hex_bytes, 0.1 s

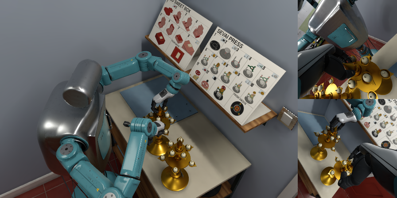R 25 938 681, 0 100 0, 66 0 75, 30, tips 15 15 107, 16 78 107, 6 43 74. L 51 1000 921, -1 100 -1, 91 1 42, 23, tips 16 -28 124, 24 -65 125, 6 -65 125. Base. Camera 1347, 0 71 71, 100 1 0

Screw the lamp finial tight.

800800800800800800AF28008008008008008008008008008058008007F87FE821EA9800800800800800800800800800800800800
